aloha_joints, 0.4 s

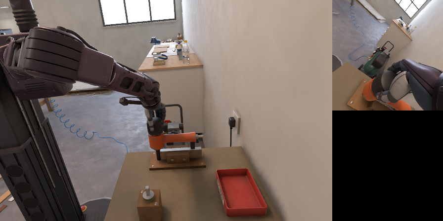R joints 105 57 -131 113 112 -29 -41, 423 -149 173, 0 0 -100, 26 97 -1, 49, tips 13 9 105, 18 70 105, 2 71 105, -10 66 102, -23 66 91. Torso joints 721. Base. Camera 398 -809 524, 10 90 -41, 98 -15 -9
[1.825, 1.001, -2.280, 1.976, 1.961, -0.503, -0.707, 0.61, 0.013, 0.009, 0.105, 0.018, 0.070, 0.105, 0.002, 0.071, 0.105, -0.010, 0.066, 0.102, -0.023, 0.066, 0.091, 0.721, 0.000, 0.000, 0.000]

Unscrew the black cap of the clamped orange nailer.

[1.618, 0.877, -1.976, 1.678, 2.258, -1.088, -1.549, 0.42, 0.013, 0.043, 0.096, 0.017, 0.050, 0.102, 0.003, 0.060, 0.103, -0.010, 0.061, 0.102, -0.023, 0.066, 0.091, 0.720, 0.000, 0.000, 0.000]
